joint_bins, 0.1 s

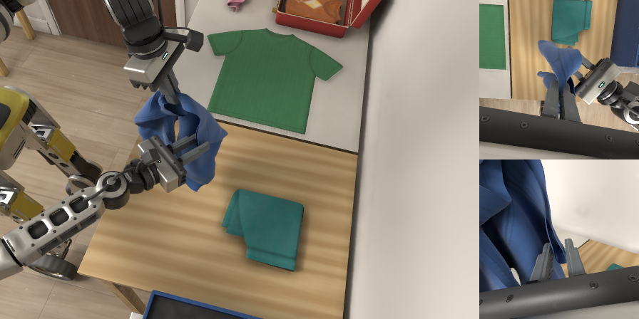R joints 80 40 -89 95 -3 -3 85, 594 -8 1119, 61 79 -9, 79 -61 0, 20. L joints 120 4 -93 57 103 -97 43, 536 10 1238, 26 0 -97, -17 -98 -5, 4. Torso joints 454. Base. Camera 729 -440 1836, -5 50 -86, 97 23 8

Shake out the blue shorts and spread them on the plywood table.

128 128 128 128 128 128 128 45 128 128 128 128 128 128 128 0 128 128 128 128
